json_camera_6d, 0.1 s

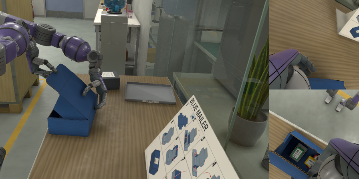R -347 -67 1049, 88 43 19, -47 79 38, 0, tips 16 33 124, 21 46 124, 5 47 124, -13 47 122. L -193 48 1103, -40 68 -61, -68 -67 -30, 71, tips 15 -4 124, 21 -89 125, 4 -90 125, -13 -90 122. Base. Camera 636, 8 -90 -42
{"right": {"position": [-0.347, -0.067, 1.049], "rotation": [-0.016, 0.427, -0.904, -0.472, 0.794, 0.383], "gripper": 0.000, "thumb": [0.016, 0.033, 0.124], "index": [0.021, 0.046, 0.124], "middle": [0.005, 0.047, 0.124], "ring": [-0.013, 0.047, 0.122]}, "left": {"position": [-0.193, 0.048, 1.103], "rotation": [0.614, -0.295, -0.732, -0.678, -0.671, -0.299], "gripper": 0.071, "thumb": [0.015, -0.004, 0.124], "index": [0.021, -0.089, 0.125], "middle": [0.004, -0.090, 0.125], "ring": [-0.013, -0.090, 0.122]}, "base": [0.000, 0.000, 0.000]}

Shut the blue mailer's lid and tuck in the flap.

{"right": {"position": [-0.345, -0.066, 1.049], "rotation": [-0.016, 0.426, -0.904, -0.472, 0.794, 0.383], "gripper": 0.000, "thumb": [0.017, 0.049, 0.119], "index": [0.020, 0.039, 0.121], "middle": [0.004, 0.046, 0.123], "ring": [-0.012, 0.046, 0.121]}, "left": {"position": [-0.194, 0.049, 1.104], "rotation": [0.621, -0.284, -0.731, -0.669, -0.677, -0.306], "gripper": 0.071, "thumb": [0.015, -0.005, 0.124], "index": [0.021, -0.090, 0.125], "middle": [0.004, -0.090, 0.125], "ring": [-0.013, -0.090, 0.122]}, "base": [0.000, 0.000, 0.000]}
